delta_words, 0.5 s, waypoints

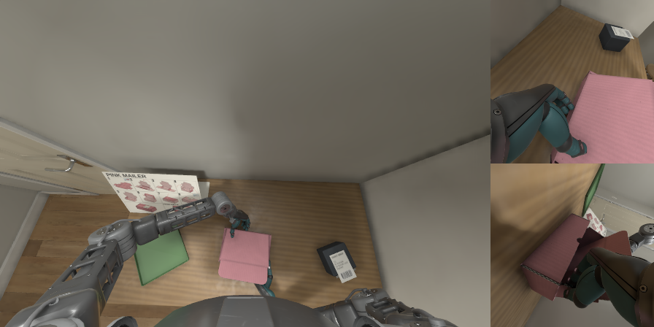R 92 855 -146, 33 24 91, -94 3 34, 0, tips 17 33 123, 21 45 124, 5 47 124, -12 57 119. L -28 864 -19, -10 67 -74, -76 -53 -38, 68, tips 15 -5 125, 21 -88 125, 4 -88 125, -13 -89 122. Base. Head 0 69. Camera 950, 0 93 36, 100 0 0

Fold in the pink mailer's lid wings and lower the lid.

R away 1 tipaway 0 open 27t499486500i501522501m500518501r500513501 L right 6 near 2 tipaway 6 cw 2 tipright 1 open 1t500500500m500500500r500499500 B500500500 E500500
